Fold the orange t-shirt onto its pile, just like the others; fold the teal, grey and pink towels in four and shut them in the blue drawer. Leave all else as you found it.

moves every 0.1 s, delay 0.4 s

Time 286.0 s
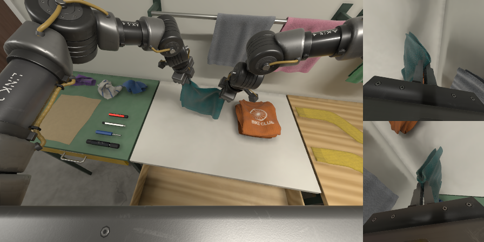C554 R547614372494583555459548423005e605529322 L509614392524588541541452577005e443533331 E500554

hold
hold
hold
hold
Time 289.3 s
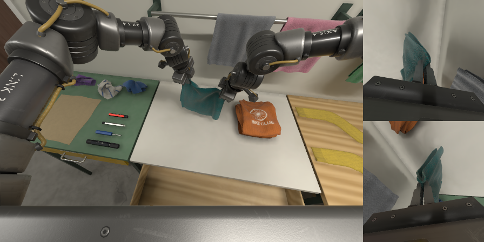C554 R547614372494583555459548423005e605529321 L509615392524588541541452577005e443533331 E500554

R501528500 L497528501e502514502
R498524496 L496524497e498513502
R496521491 L495521492
R492518485 L492518486
R490517481 L489517481501500500500
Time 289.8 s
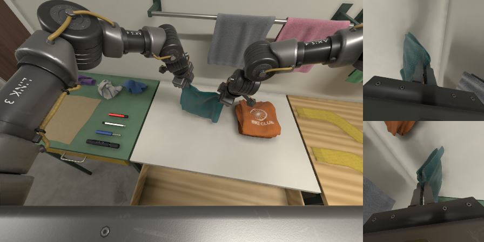C554 R547622372494583555459548423005e605535323 L509622392524588541541452577005e444538332 E500554

R488516478501500500500 L488516477
R487516476e482508508 L487516476
R487516475 L488516475
R487516476 L488517476500500499500
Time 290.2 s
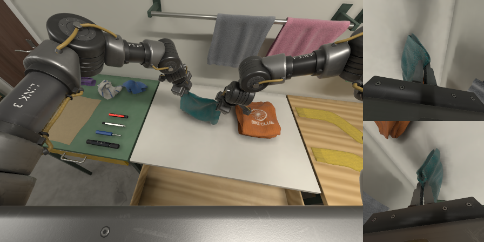C554 R546631369494583555459548423005e604542324 L507631390524588542541452577005e442543333 E500554

R488517478500500499500 L489518478e487507500
R489519480501500499500 L489519480
R490520480 L489519480501500500500
R490520480 L489520480
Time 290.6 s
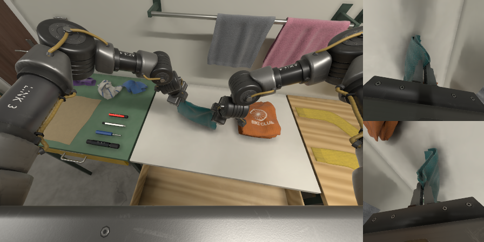C554 R541637361494583556459549423005e597546327 L503637382525587543541451577005e434545333 E500554

R490520480501501500500 L490521480501500500500
R490521480 L490521481
R489521480501500499500 L489521480501500500500
R489521480501500499500 L489521480501501499500
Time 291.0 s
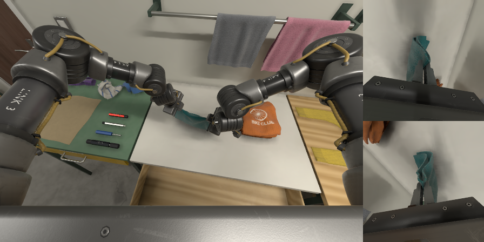C554 R537645351495582557460550423005e589552330 L498645372526586543540450576005e429549333 E500554

R489522479 L489522479501501499500
R489523478501500499500e463525498 L489524479501500499500e483528494
R489524478502500499500e458523497 L489525478e483531494
R488524478e451518495 L488524478501500500500e484527493
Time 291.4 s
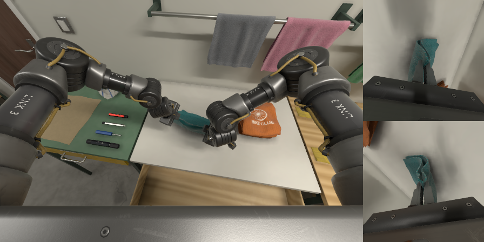C554 R532653344495581558460551424005e579560332 L494653364526586545540449576005e425555333 E500554

R488522480e455517492 L489521479502500499500e487520493
R490519482501501499500e457515491 L490519481e486523492
R493515484e465516490 L492516484501500499500e483524489
R494512487502500499500e469513490 L493512487501500500500e485521492
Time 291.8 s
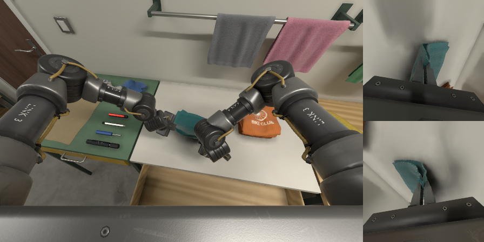C554 R528662335496581559461553425005e564569331 L489662356527585546540447575005e419565331 E500554

R495510490e471508491 L494509489502500500500e490514493
R496508491e471504491 L496507491e494508495
R498504495 L497504495501500499500e496503498
R499501498 L499502498e498501499
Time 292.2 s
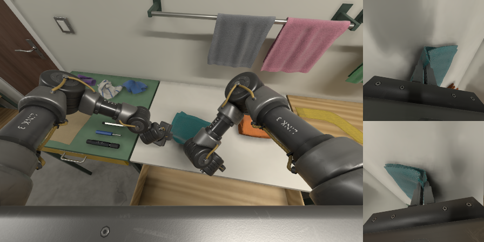C554 R524670328497580560461555426005e548576328 L485670349528584547539445574005e413574328 E500554

Le499500500
hold
R500500500501500500500
hold
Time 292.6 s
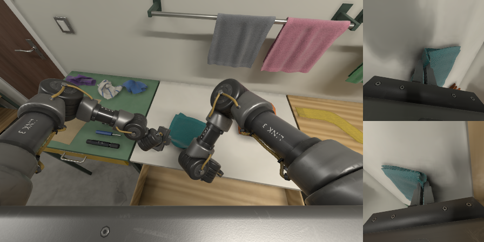C554 R522673324497579562461556427005e538578325 L483673345528583549539444573005e410578326 E500554

hold
hold
hold
R502499503499500500510 L502499502499500501510
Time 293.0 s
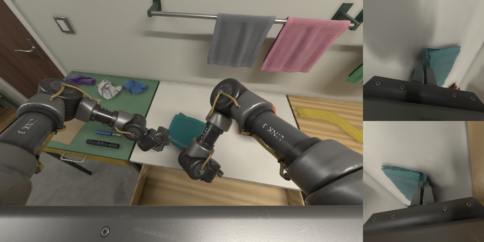C554 R522673324497579561461556427005e538578325 L483673345528583549538444573005e410578325 E500554

R503499505498500500517 L503499504499500501517
R503497505498500501500 L503497505499500501500
R502496502498500502500 L501497503498501501505
R500491499495500503500e526489509 L500491500494501503500
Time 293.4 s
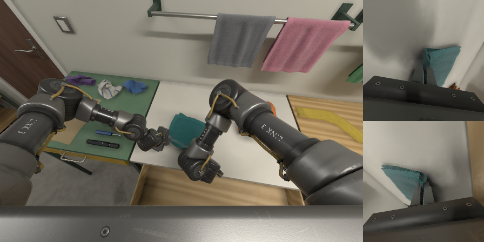C554 R522673324497578562461556427005e537578325 L483673345528583549538444573005e410578326 E500554

R499487496491500504500e543486511 L498486497491500505500
R498481495489500506500 L499480495489500506500
R499479496489499506504 L499480495489499506500
R500481500490495503500e549481506 L499481497490494503500
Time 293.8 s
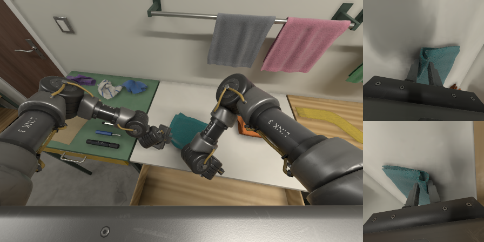C554 R523672326496580560460554425022e542575327 L484672346527584546540446574023e411577326 E500554

R502484505491490499506e556489502 L498483500491489501504
R507486514491488497500e560489499 L498486502492487500500
R511486521491487497500e555483496 L500487504492486500503
R515488527492487498500e550480494 L501489505492486500500
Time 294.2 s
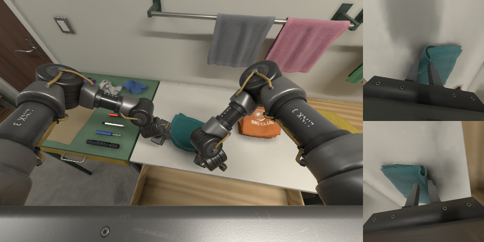C554 R522666324491586549458542420022e558568331 L483666345521591535543459580023e415569329 E500554

R515489531492486498503 L502489505492486500500
R515490533492486498500 L501490505493487499500
R514490533492486497500 L500491504493486499503
R512493530492486497500 L499493503492486500500
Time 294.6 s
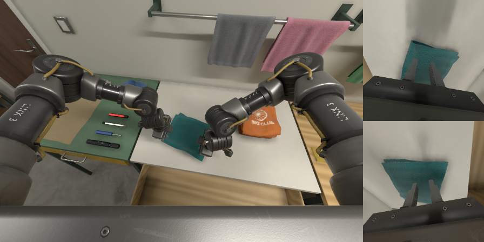C554 R526659330487593535473530409028e580562331 L483660346515595527527470592030e419563331 E500554

R509495527492487496500 L500494502492486499500
R506496524494486496500 L501496501494486498500
R504496521497484495503e486488504 L502497499497484497500
R502496519499483494500 L503497497498484497500
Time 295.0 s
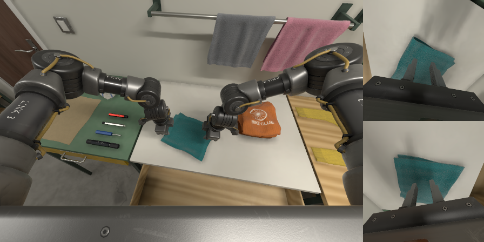C554 R531656342484596524489522403031e593555329 L483656348512597521511478597033e421560332 E500554

R501496519500483494500 L505497496498483496500
R500497519500484494500 L506498496498483496500e501502500
R500498519500484494500 L508498495498483496503
R499498518499484494500 L509498494499484497500
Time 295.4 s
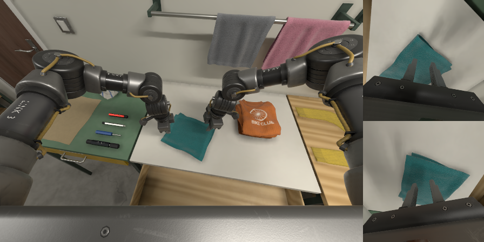C554 R534654351486598512509514401031e592551329 L484654348510598515491486599033e421560332 E500554

R497498518499484494500 L510498493498484497500
R495498517499484494500 L511498491498484496500
R494498517500483494500 L511498490498483496500
R493498516500483494500 L512499489498483496500
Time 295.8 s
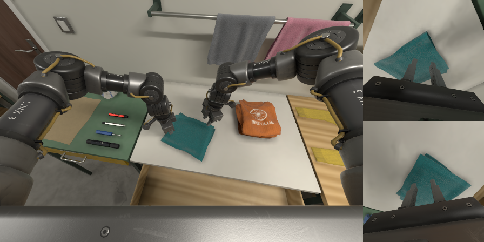C554 R534653360493599509535511407034e585548331 L487653346512598515464491593034e422561332 E500554

R491499515499484494500e475505503 L513499489498483496500
R490499514499484494500e475510502 L513499488498484496500
R490500512499485495500e477511501 L512499488499485497500
R492499509500490497500 L509499492499490498500
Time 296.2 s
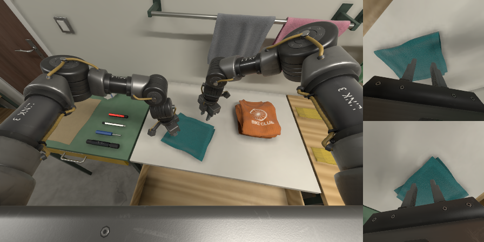C554 R532652367499600507556506418034e575546332 L491652343514598515444495583036e424563332 E500554

hold
L501500499500499500500
hold
hold
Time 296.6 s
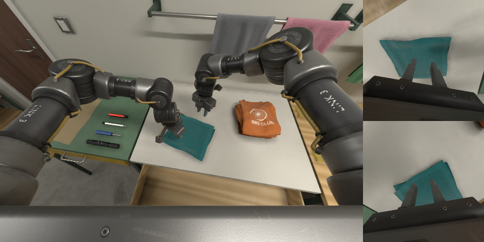C554 R528652372505600505573500431034e564549333 L496652338515598516427500569036e427566332 E500554

hold
L499500500
hold
L498500499
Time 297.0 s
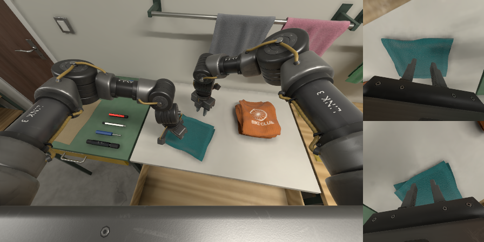C554 R528652373505600506574500432034e562550333 L496652338515598517426500567036e429566332 E500554

R500500500500499500500
hold
hold
R492513498500495500505 L507512499499495500504
R484526497500489500508 L513525497498489501506
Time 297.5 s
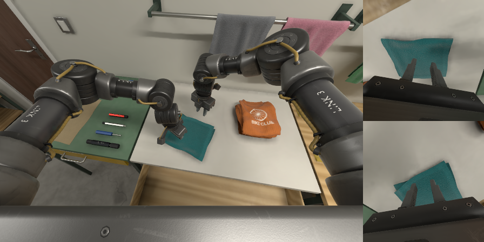C554 R528652373505600506574500432034e563550333 L496652338515598516426500567036e428566332 E500554

R480533496500485500500e480529498 L516532496498485501500e528522497
R484529498500485500503e485526497 L514529498498485501503
R488527498500486500500e487524497 L510526498498485501500
R491523499501487500500e490521497 L506523498498486501500
